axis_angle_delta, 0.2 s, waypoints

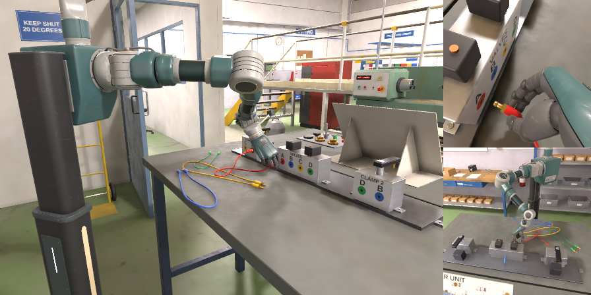R 436 -536 47, 47 -8 -88, -64 -72 -28, 8, tips 14 35 124, 23 58 125, 7 58 125, -10 43 56, -22 42 51. Base. Camera -663 -704 415, 91 32 -26, 33 -95 -2

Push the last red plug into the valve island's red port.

position: 1.0 -0.5 0.0; rotation: -0.55 0.61 0.58 0.1; gripper: 0.0; thumb: 0.3 2.5 -1.0; index: -0.2 -1.2 -0.4; middle: -0.1 -1.1 -0.6; ring: 0.0 0.0 0.0; little: 0.0 0.0 0.0
base: 0.0 0.0 0.0
